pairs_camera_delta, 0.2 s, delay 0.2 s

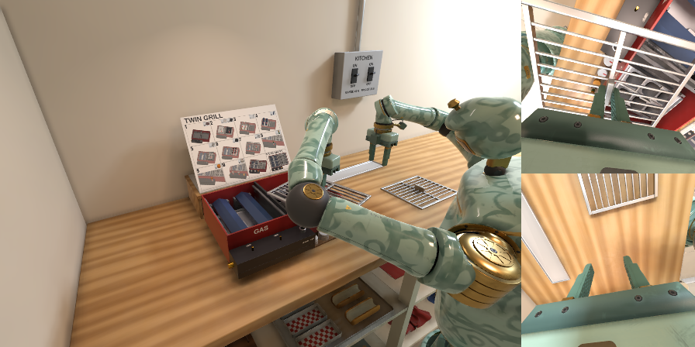R 472 -54 1067, 4 90 42, 46 36 -81, 54. L 180 50 828, 6 90 44, -70 -28 66, 12. Base. Camera 606, -4 -90 -43

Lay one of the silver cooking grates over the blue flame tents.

R: position x=+1 y=+0 z=+0 | L: position x=-27 y=+22 z=-5 rotation rx=-0.2 ry=-2.0 rz=-1.0 grip=-12 | base forward=+0 left=+0 turn_left=+0.0
